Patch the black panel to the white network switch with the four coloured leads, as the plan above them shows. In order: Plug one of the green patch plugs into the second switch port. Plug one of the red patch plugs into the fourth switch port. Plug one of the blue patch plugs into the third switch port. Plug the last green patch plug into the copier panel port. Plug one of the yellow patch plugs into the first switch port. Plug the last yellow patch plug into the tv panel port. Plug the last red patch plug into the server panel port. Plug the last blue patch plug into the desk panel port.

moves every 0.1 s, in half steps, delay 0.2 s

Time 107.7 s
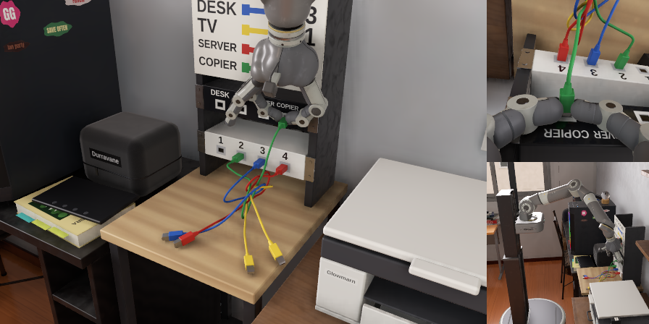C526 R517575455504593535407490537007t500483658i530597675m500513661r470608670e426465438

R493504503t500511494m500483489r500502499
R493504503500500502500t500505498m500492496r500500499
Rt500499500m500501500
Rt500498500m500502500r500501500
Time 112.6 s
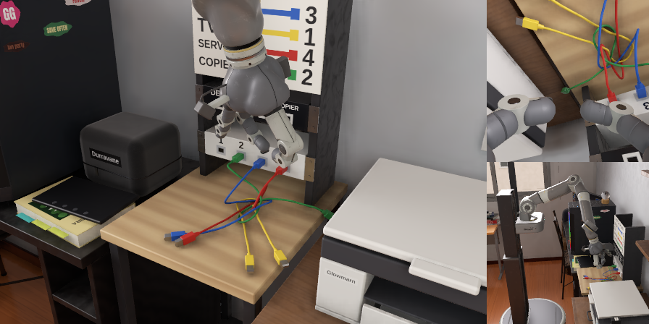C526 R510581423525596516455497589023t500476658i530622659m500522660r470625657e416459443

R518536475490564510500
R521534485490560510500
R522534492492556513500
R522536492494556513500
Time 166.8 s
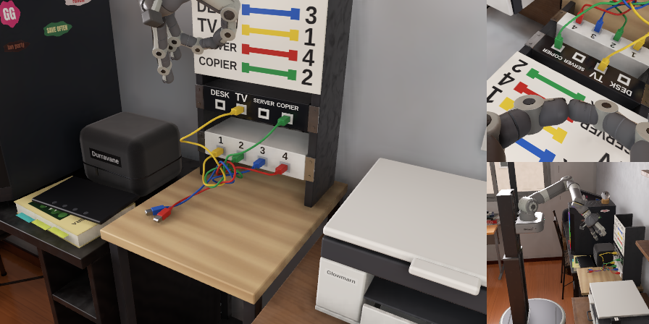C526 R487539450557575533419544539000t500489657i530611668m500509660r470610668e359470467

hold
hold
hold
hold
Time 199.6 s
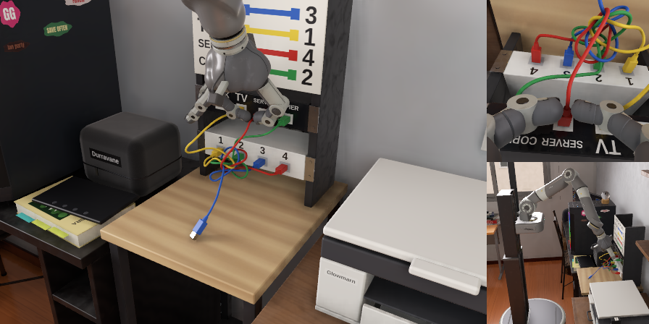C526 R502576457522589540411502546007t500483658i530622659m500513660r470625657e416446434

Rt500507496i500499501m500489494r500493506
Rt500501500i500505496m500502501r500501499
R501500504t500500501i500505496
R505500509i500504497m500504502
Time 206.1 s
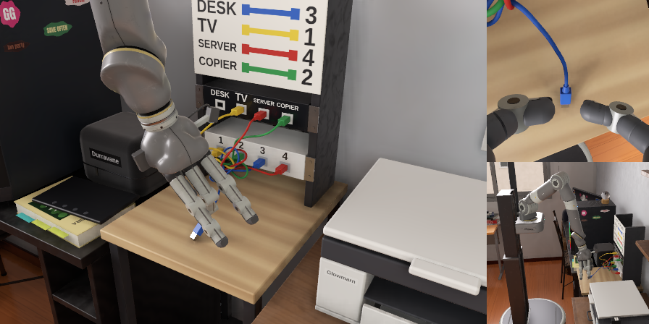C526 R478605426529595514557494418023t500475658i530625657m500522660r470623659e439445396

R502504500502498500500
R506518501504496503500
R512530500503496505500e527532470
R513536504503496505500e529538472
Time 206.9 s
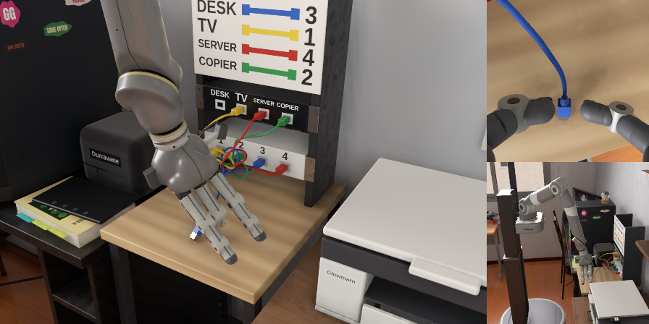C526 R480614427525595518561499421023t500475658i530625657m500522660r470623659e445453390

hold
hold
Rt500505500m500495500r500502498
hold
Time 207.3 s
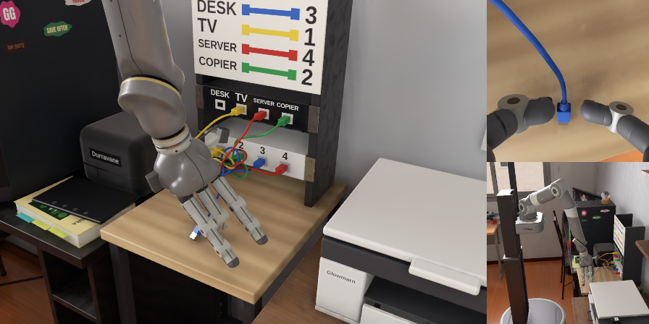C526 R481615427525595518561499421023t500475658i530625657m500522660r470623659e446455390

Rm500495500
Rt500503500m500495500
Rt500503500m500495500
Rt500503500m500495500
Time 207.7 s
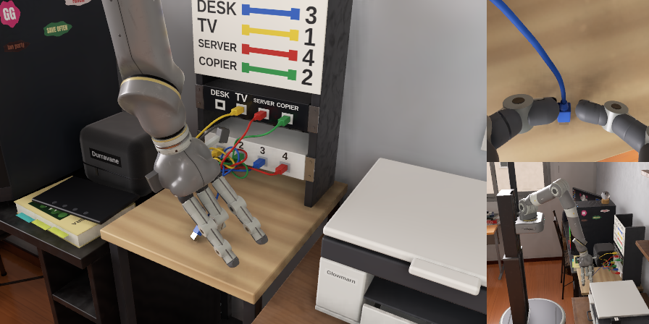C526 R481615427525595518561499421014t500480658i530625657m500517660r470622659e446455390

Rt500504500m500495500
Rt500504500m500495500
Rt500502498i500499501m500496497r500502498
Rt500506495i500493506m500490493r500498501
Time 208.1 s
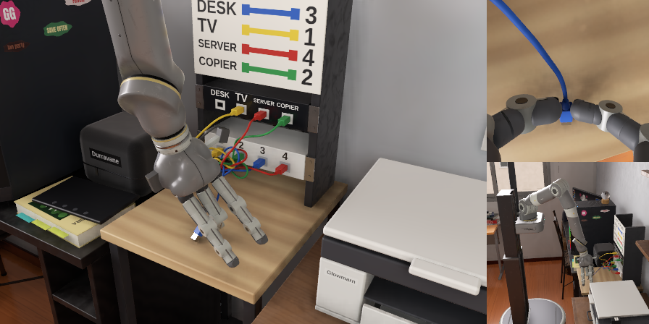C526 R481615427525595518561499421007t500482659i530625657m500513661r470622659e446455390

Rt500509493m500484489r500495504
Rt500510493i500492506r500493505
Rt500509495i500492506m500486493r500494504
Rt500506497i500492506m500491496r500496503
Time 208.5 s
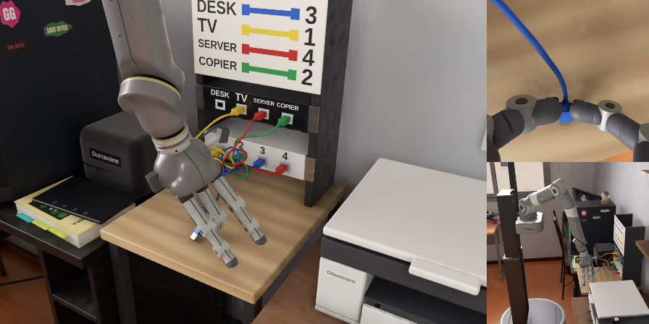C526 R481615427525595518561499421007t500482658i530619662m500512660r470615665e446455390

Ri500492505
Ri500492505m500491495r500502499
Ri500492505
R500498500i500492505
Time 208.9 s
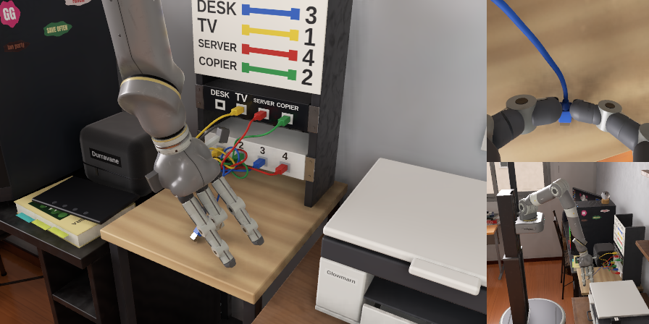C526 R481615427525595518561499421007t500482658i530609669m500512660r470608670e446455390

R498492498500502502500i500492504
R496482497497508506500
R494474499492520509500
R492468501492526511500t500507496i500497501m500489494
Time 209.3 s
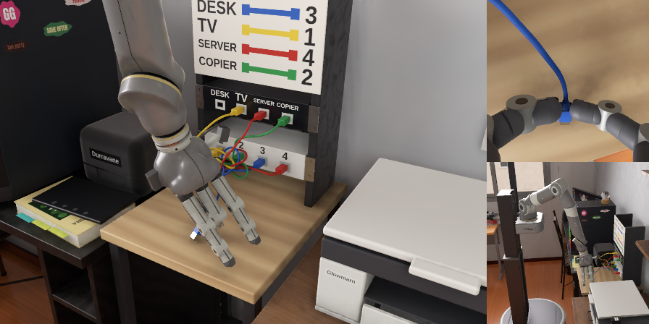C526 R481614426524596517560499420007t500482658i530599675m500512660r470608670e446454390

R493466503492530511500t500509495m500487492
R496468501492534511500t500510494m500485491e434478613
R495470505492536511500t500511494m500483490e436488601
R493472505492536511500t500512493m500481488r500499500
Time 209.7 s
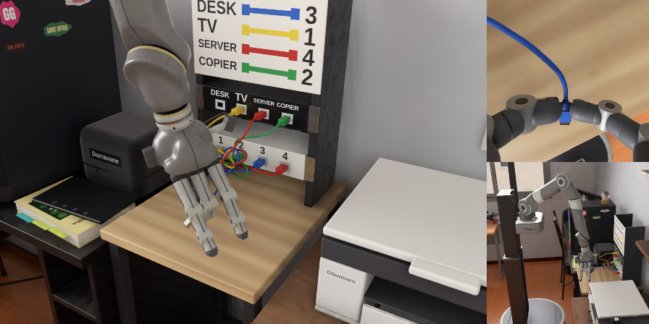C526 R479607426519598508542499409007t500482658i530595676m500512660r470608670e436447408

R491466505493544515500
R489458506495556519500r500498501
R488454508494564521500r500494503e446514568
R488452510498570524500
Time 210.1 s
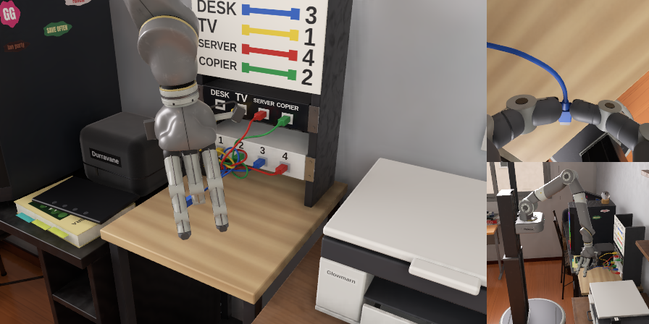C526 R477600427510600499511498401007t500482658i530595676m500512660r470607671e423445426

R490452512502574525500
R491452515507578521500r500495502
R490454521509580520500
R489456527513580516500r500495502
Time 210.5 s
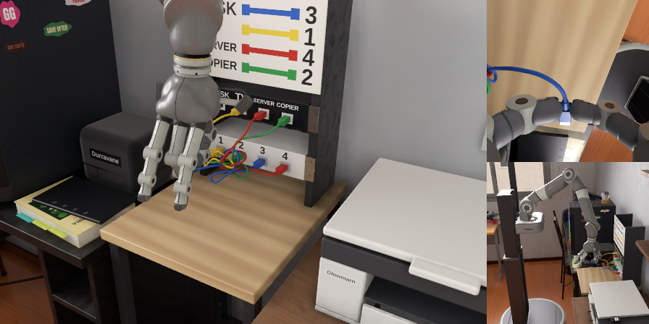C526 R474589430492600499458496409006t500482659i530595676m500512660r470601673e415446435

R491458527516580513500
R491458527518580511500
R493460529519580509500
R494464535519578505500
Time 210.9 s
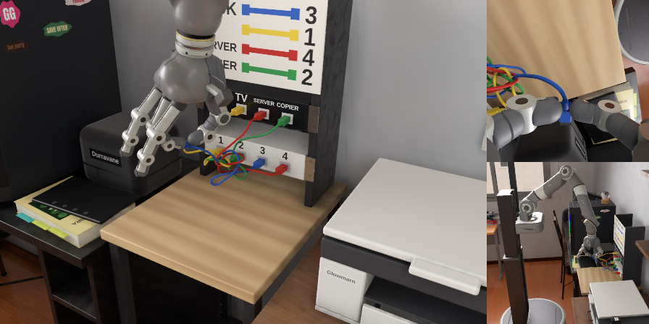C526 R472579436486597517414497450006t500482659i530595676m500512660r470596675e415440430

R499470544518574501500
R504482558513570496500
R511494569509564495500
R516504576507556495500
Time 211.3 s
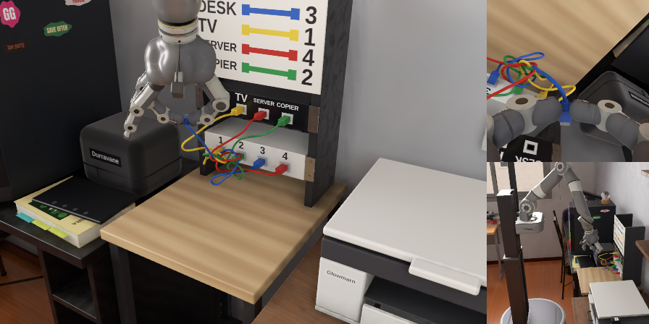C526 R472572445500594535400497506006t500482659i530595676m500512660r470596676e410432424

R518510574505548493500
R518514560503536492500
R515516545503524494500
R510514526503512496500
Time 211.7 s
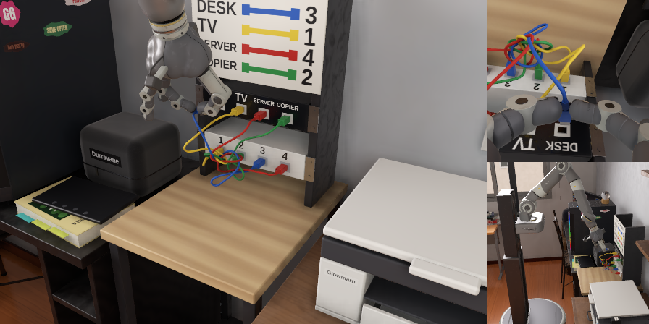C526 R475573461518591536411500546006t500482659i530595676m500512660r470596676e404431429

R506510511502504498500
R503504505t500511493i500499501m500485491r500498501
Rt500507496i500498501m500490495
Rt500506496m500491496
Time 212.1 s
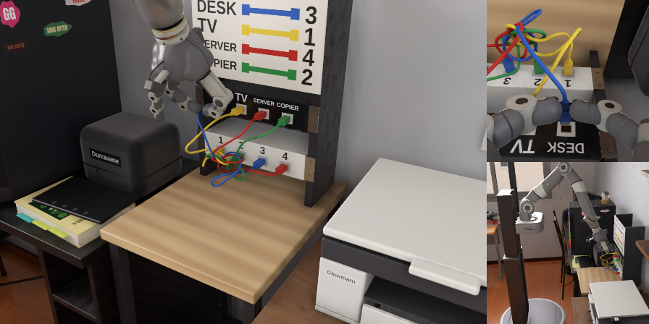C526 R478576466523591536415500553006t500482659i530595676m500512660r470596676e404434432

hold
R500500502t500507496i500501500m500491495
R501500506504502501500
R502500511508504503500
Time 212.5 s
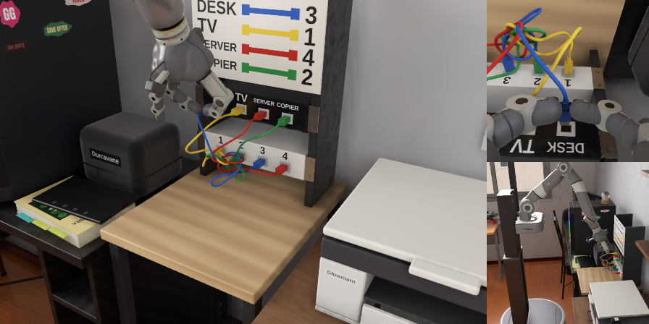C526 R478576466523590536415500553007t500482658i530593677m500512661r470594676e404434432

R504500511
R504500511
R504500511
R505500509
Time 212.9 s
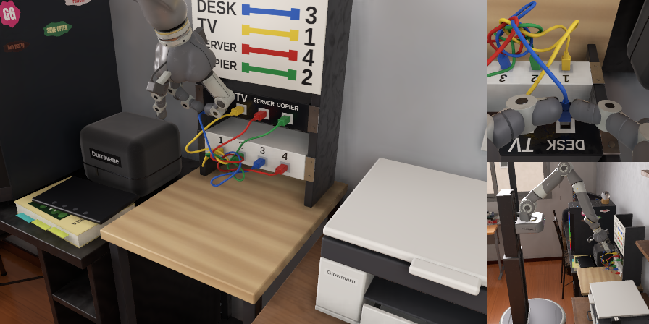C526 R478576469522590539416497555007t500482658i530595677m500512661r470594676e405434432

R505500507
R503500505
R503500507498500498500
R503500507499500496500
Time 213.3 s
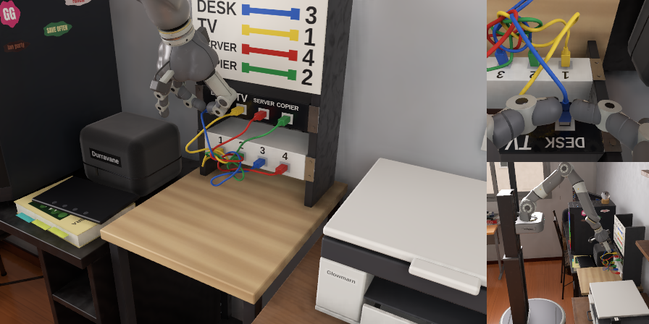C526 R479576470522590539416497555007t500482658i530595677m500512661r470594676e405435433

R503500507499500496500
R503500507496500497500m500490494r500501500
R505500507496500497500t500508495m500488493
R505500509499500496500t500510494m500486491
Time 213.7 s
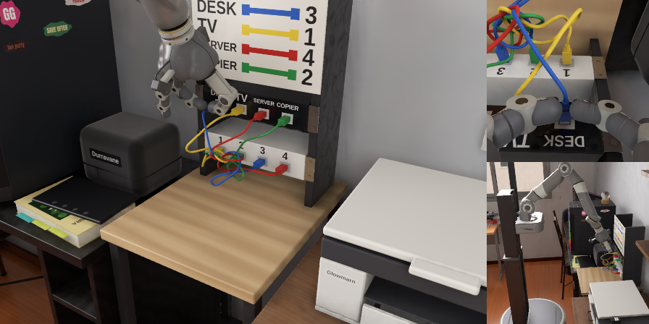C526 R480576472524589537416500555007t500482658i530595677m500512661r470594677e405435433

R505498509499500496500t500511494m500484490
R504498511499500496500t500512493m500482489
R506498513t500514492m500480487
R508500515
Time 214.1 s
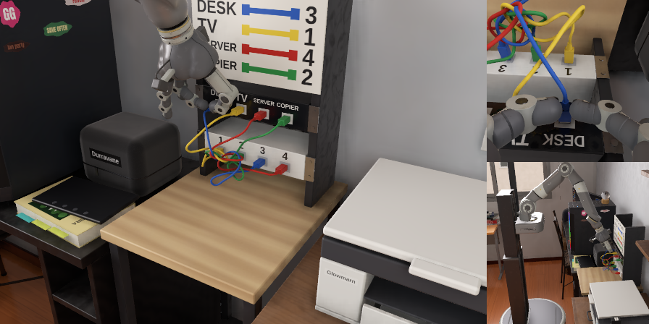C526 R480576472527590536416503555007t500482658i530595677m500512660r470595676e403436435

R509500518
R509500518
R507498519
R508498522
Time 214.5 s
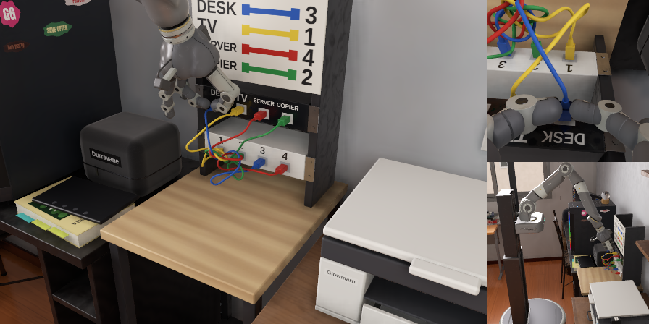C526 R481576474527589535416504555007t500482658i530595677m500512660r470595676e403437436

R508500522
hold
R507500521
hold
R507500519500498500500
R502500512
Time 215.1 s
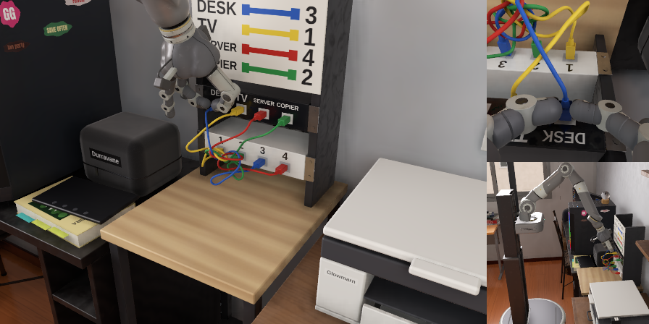C526 R481576474528589535417504555007t500482658i530595677m500512660r470595676e403437436

R499500506
R496500501
R492500497t500509495m500486492
Rt500502499m500496498
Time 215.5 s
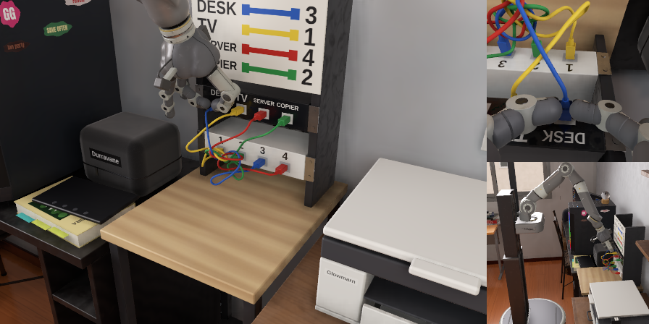C526 R481576474527589536416504555007t500482658i530595677m500512660r470595676e403436436

Rt500499500m500501500
Rt500497499m500503500
Rt500496499m500505500
Rt500496500m500505500
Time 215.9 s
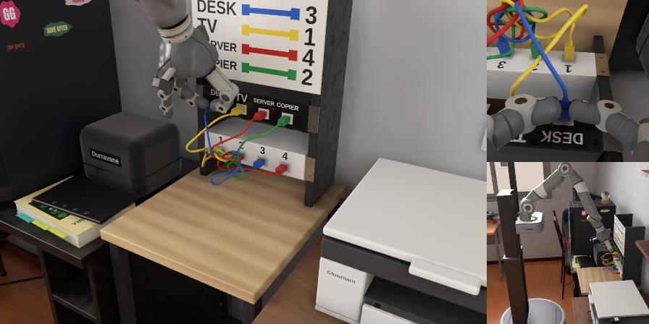C526 R481576473527589536416504554007t500481659i530595677m500512660r470595676e403436435

Rt500499500i500511494m500505500r500511494
Ri500517491r500517491
R500498498t500501500i500522486r500517490
R497492495i500515489r500515489
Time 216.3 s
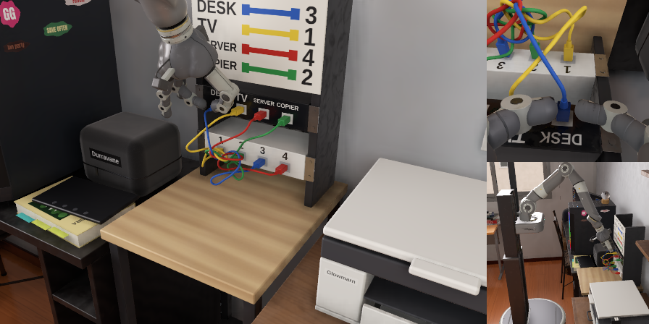C526 R480576473527589535416504554016t500478658i530600674m500518660r470601674e403436435

R495486491502500502500t500501500i500512491r500511491
R495476483501500504500i500508494r500510492
R496466473499500506500t500497500i500505496m500504500
R498454463496500510500r500504497
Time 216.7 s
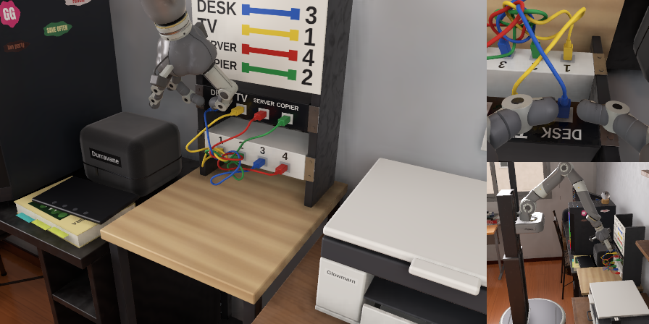C526 R480574472526590536416503554017t500479658i530621660m500519660r470619661e402434434

R503446456492498513500i500501499
R517440450487496516500
R528436452483498515500i500502498
R535442463481498515500
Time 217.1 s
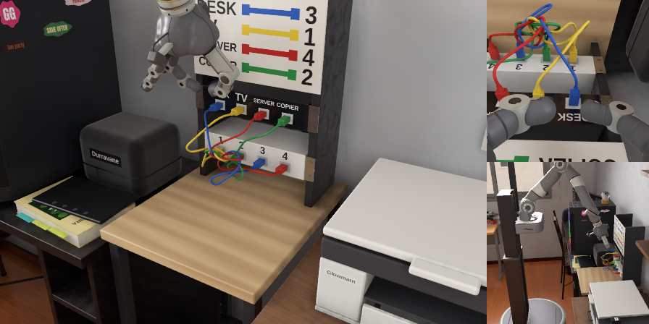C526 R480563463519592533415499553023t500476658i530623659m500523660r470625657e399429429

R534450479484498513500t500499500
R528468491486500508500i500503497
R519482497i500503497
R508492501496500501500
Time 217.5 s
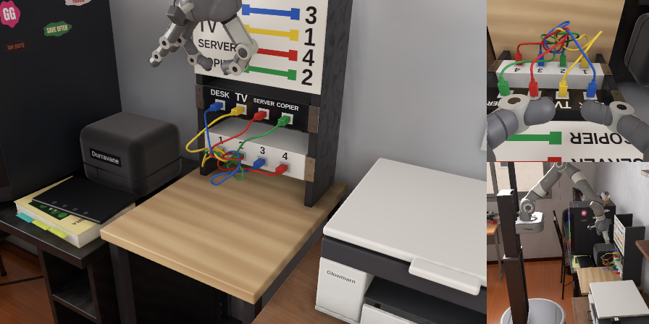C526 R487551456509597522415496552024t500476658i530623659m500523660r470625657e399429430

R502498500
R500500500500500500500
R500500500
R500504502502500498500t500505500i500502498m500495500
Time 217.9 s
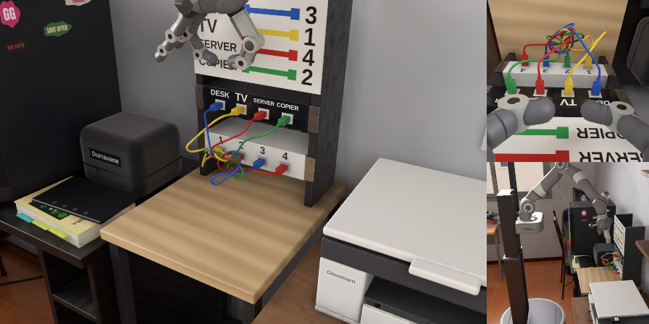C526 R488550456508598519415497552024t500475658i530622659m500523660r470625657e399430431

R501520506505500497500t500503499m500495498r500499501
R502540511510498491500t500501500m500499500r500499500
R505566517516494487500t500501499m500496498
R507580521521494483500t500506497i500500499m500489495r500498502
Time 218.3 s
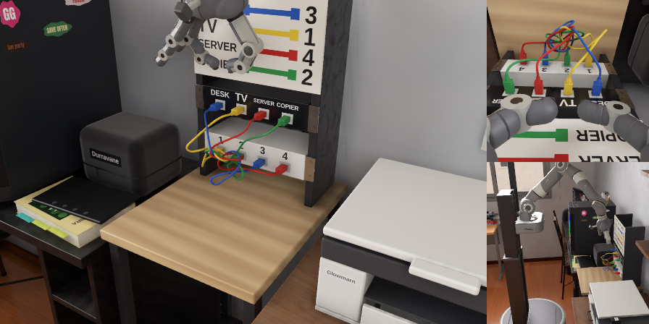C526 R488553457510597522415497552017t500478658i530621660m500519660r470624657e400430431

R507576517519496485500t500499500i500503497m500500501r500504497
R506562515514496488500t500504499i500502498m500495499r500503497
R506548513512498492500t500500502i500503497m500505503r500504496
R506536511509500495500t500500501i500503497r500504496
